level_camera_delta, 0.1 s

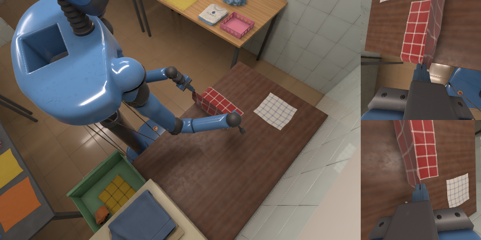R 224 1062 496, 11 89 45, 65 -41 64, 2. L -6 1075 732, 55 84 -2, -65 41 -64, 2. Base. Camera 1232, -8 90 42, 100 8 0

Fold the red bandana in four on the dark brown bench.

R515505514500500499498 L514503515501499501499 B500500500
